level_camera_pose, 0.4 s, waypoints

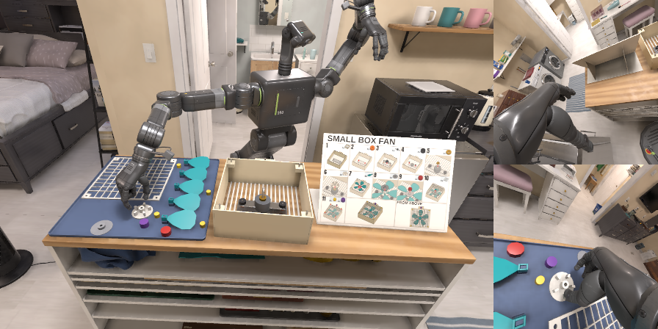R -341 581 656, 0 100 0, -58 0 -81, 29, tips 15 16 125, 15 77 125, 6 44 74, -10 40 66, -21 39 60. L 500 198 1159, 0 100 0, -40 0 92, 96, tips 15 12 123, 21 -106 124, 4 -106 125, -13 -107 122, -28 -104 102. Base. Camera 640, 2 55 84, 100 -3 0
R415645414500600500442500419029t500500500i500500500m500500500r500500500l500500500 L625550540500600500460500592096t500500500i500500500m500500500r500500500l500500500 B500500500

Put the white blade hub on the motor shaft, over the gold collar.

R415654414500600500440500420029l500500499 L625549540
